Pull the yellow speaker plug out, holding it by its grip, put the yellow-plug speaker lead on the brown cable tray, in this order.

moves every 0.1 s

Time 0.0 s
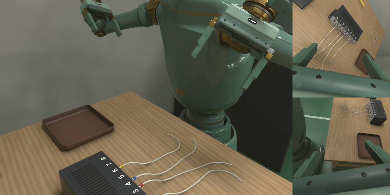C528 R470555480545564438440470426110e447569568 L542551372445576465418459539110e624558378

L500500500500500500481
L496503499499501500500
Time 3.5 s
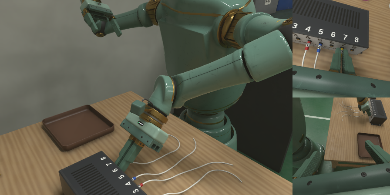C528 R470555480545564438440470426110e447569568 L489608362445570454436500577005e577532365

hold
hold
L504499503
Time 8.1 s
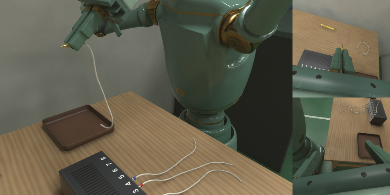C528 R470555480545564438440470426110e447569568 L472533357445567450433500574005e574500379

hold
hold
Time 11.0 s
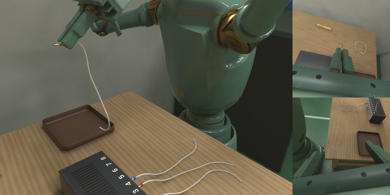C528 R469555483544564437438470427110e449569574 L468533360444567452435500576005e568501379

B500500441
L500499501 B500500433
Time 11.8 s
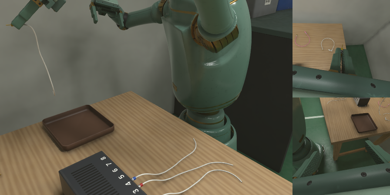C528 R466555516523563426419470450110e473569607 L428533399432567471461500592005e531500386

hold
hold
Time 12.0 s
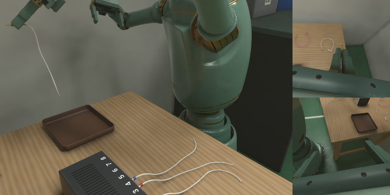C528 R466555516522564426419470450110e474569607 L427533400432567471461500592005e531500386

hold
hold
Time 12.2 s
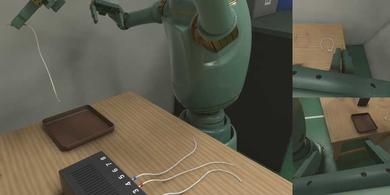C528 R466555517522564426419470450110e474569607 L427533400432567471461500592005e531500386

hold
hold
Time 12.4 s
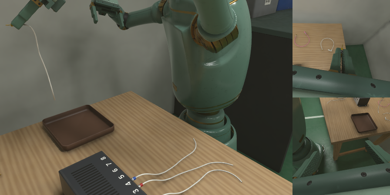C528 R466555516522564426419470450110e473569607 L427533400432567471461500592005e531500386

hold
hold
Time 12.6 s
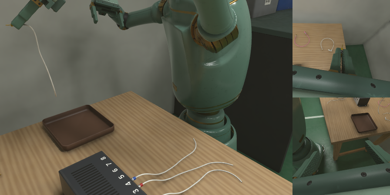C528 R466555516522564426419470450110e473569607 L427533400432567471461500592005e531500386

hold
hold
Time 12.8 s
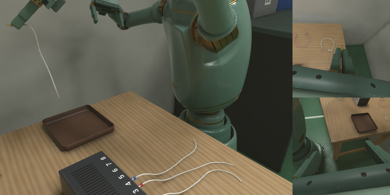C528 R466555516522564426419470450110e473569607 L427533400432567471461500592005e531500386

hold
hold
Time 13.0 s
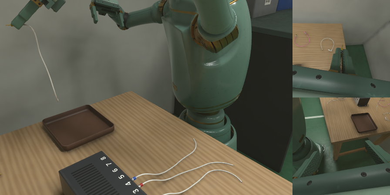C528 R466555516522564426419470450110e473569607 L427533400432567471461500592005e531500386

hold
hold
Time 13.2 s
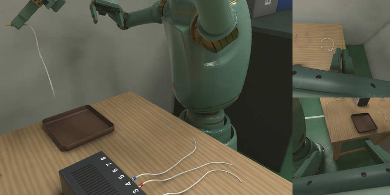C528 R466555516522564426419470450110e473569607 L427533400432567471461500592005e531500386

hold
hold
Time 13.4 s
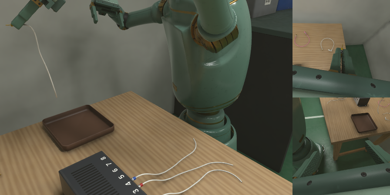C528 R466555516522564426419470450110e473569607 L427533400432567471461500592005e531500386

hold
hold
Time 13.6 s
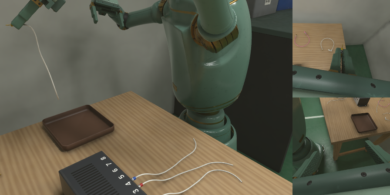C528 R466555516522564426419470450110e473569607 L427533400432567471461500592005e531500386

hold
hold
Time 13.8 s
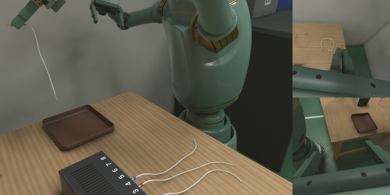C528 R466555516522564426419470450110e473569607 L427533400432567471461500592005e531500386

hold
hold
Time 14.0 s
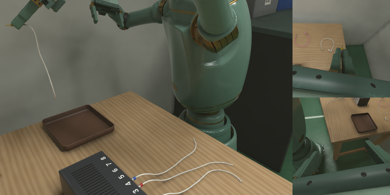C528 R466555516522564426419470450110e473569607 L427533400432567471461500592005e531500386

hold
hold
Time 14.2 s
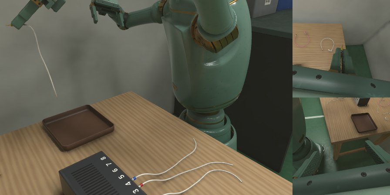C528 R466555516522564426419470450110e473569607 L427533400432567471461500592005e531500386

hold
hold
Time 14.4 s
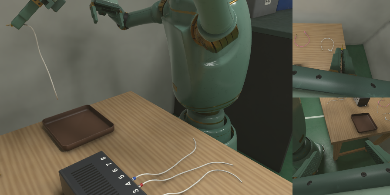C528 R466555516522564426419470450110e473569607 L427533400432567471461500592005e531500386

hold
L501510500
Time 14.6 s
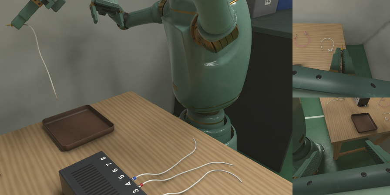C528 R466555516522564426419470450110e473569607 L427533400432567471461500592005e531500386

L501522500
L501535499
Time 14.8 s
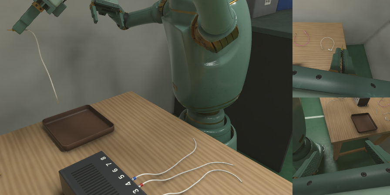C528 R466555516522564426419470450110e473569607 L428538400432567471461500592005e531502385

L502541500
L505544501e498516490
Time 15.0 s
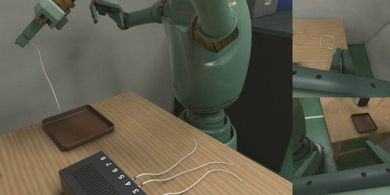C528 R466555516522564426419470450110e473569607 L428546399432567471461500592005e530504384

L509544503e498517490
L514544506e499515491
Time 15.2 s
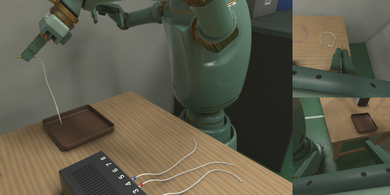C528 R466555516522564426419470450110e473569607 L429556400432567471461500592005e530508382

L517542509501500498500e500513492
L520541511502500497500
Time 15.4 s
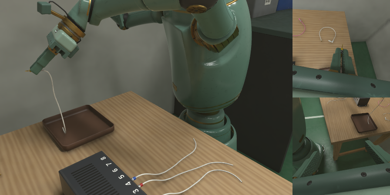C528 R466555516522564426419470450110e474569607 L433564402432568471461500592005e529510380

L520541512
L517540513501500498500
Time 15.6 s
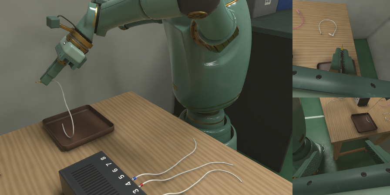C528 R466555516522564426419470450110e473569607 L437573404434569472461500592005e529513379

L514541515501500497500e487513500
L507542516501500497500
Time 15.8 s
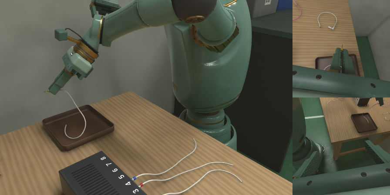C528 R466555516522564426419470450110e473569607 L440582407435571472461500592005e526515379

L501543516501500497500
L497538516501501498500
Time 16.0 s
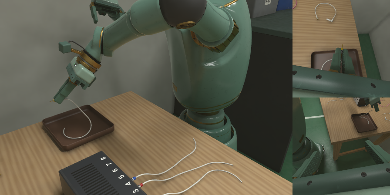C528 R466555516522564426419470450110e473569607 L440591410437572472460500592005e521518381

L496533514501501498500
Re500500499 L495529512501500498500e480515508
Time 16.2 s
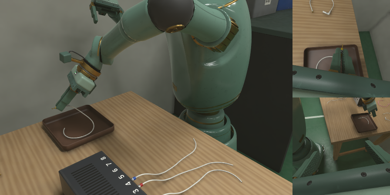C528 R466555516522564426419470450110e473569607 L439598413438573473461500592005e516520383

L495527511501500498500
L495525511501500498500
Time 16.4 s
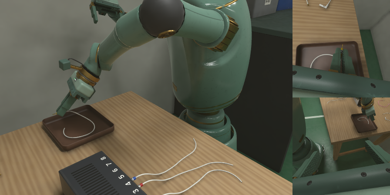C528 R466555516522564426419470450110e473569607 L438604416439575473460500592005e512524385

L494523511501501498500
L495521509
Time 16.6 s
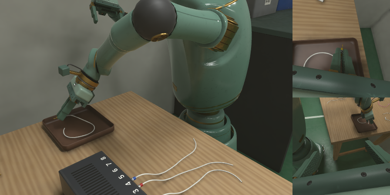C528 R466555516522564426419470450110e473569607 L436609418440576474461500592005e508526387

L495518507501500499500
L497510505
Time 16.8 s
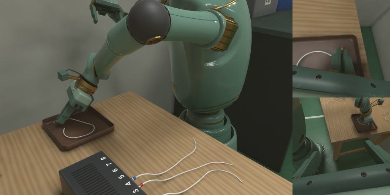C528 R466555516522564426419470450110e473569607 L435613419441576475461500592005e505528389

hold
L501499500
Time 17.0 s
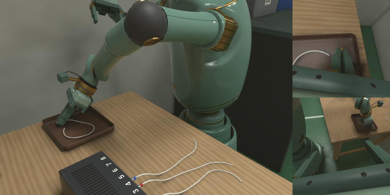C528 R466555516522564426419470450110e473569607 L435614420441577475461500592005e505529389

hold
L501499500500500500517
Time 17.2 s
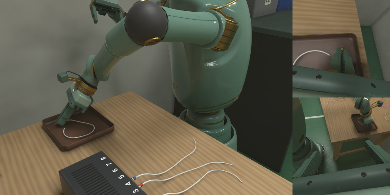C528 R466555516522564426419470450110e473569607 L435614420441577475461500592005e505529389

hold
hold
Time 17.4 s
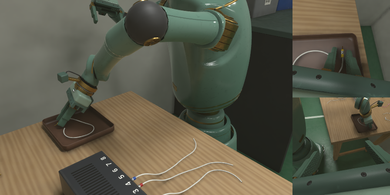C528 R466555516522564426419470450110e473569607 L435614420441577475461500592022e505529389

hold
L500498500
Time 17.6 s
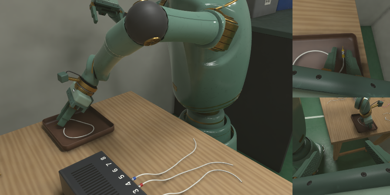C528 R466555516522564426419470450110e473569607 L435614420441577475461500592022e505529389

L501490500
L503479501e508488496
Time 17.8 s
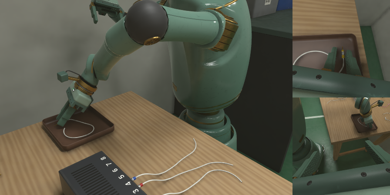C528 R466555516522564426419470450110e473569607 L435613420441577475461500592022e505528389

L509467503e513483494
Re500500500 L514460505e517478494
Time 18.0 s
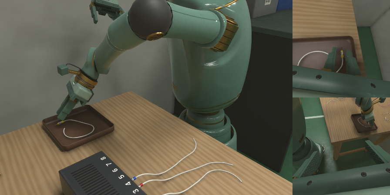C528 R466555516522564426419470450110e473569607 L436606420441577475461500592022e508524388

L521458509e520480491
L527459511e520483492
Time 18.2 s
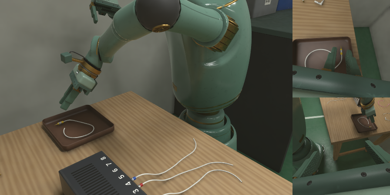C528 R466555516522564426419470450110e473569607 L440597422441576475461500592022e512520386

L530463512e519481495
L528466511e518477499
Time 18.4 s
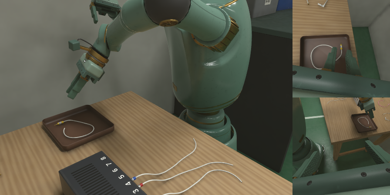C528 R466555516522564426419470450110e473569607 L445591424440576475461500592022e516516385

L522474509e514480501
L516482506e509487502
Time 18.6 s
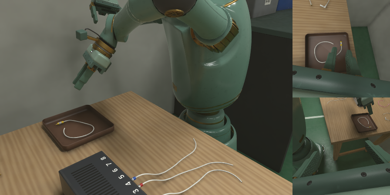C528 R466555516522564426419470450110e473569607 L451584427440576475461500592022e519512385

L509491503e504495501
hold
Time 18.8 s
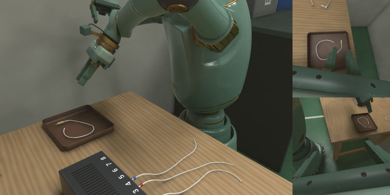C528 R466555516522564426419470450110e473569607 L453581428441576475461500592022e521510385

hold
hold
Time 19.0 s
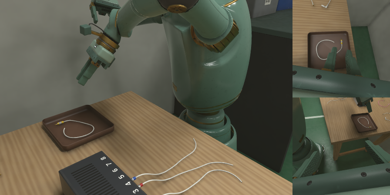C528 R466555516522564426419470450110e473569607 L453581428441577475461500592022e521510385

hold
hold
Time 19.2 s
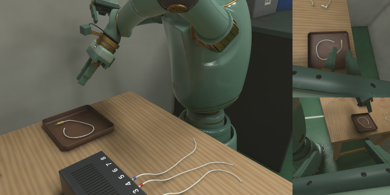C528 R466555516522564426419470450110e473569607 L453581428441577475461500592022e521510385

hold
hold
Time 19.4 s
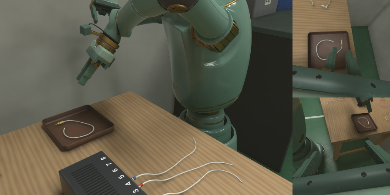C528 R466555516522564426419470450110e473569607 L453582428441577475461500592022e521510385

hold
hold
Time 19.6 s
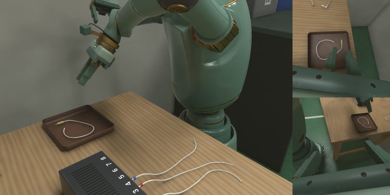C528 R466555516522564426419470450110e473569607 L453582428441577475461500592022e521510385

hold
hold
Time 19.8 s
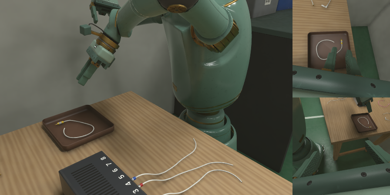C528 R466555516522564426419470450110e473569607 L453582428441577475461500592022e521510385

hold
hold
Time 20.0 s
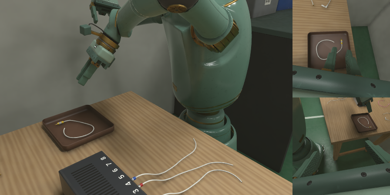C528 R466555516522564426419470450110e473569607 L453582428441577475461500592022e521510385

done
